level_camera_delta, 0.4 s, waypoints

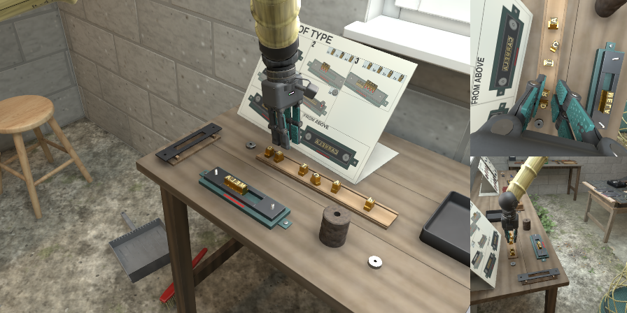R 123 565 817, 13 98 -13, -78 2 -62, 22. Base. Camera 1416, 0 61 79, 100 0 0

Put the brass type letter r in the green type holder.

R501550502498503503500 B500500500
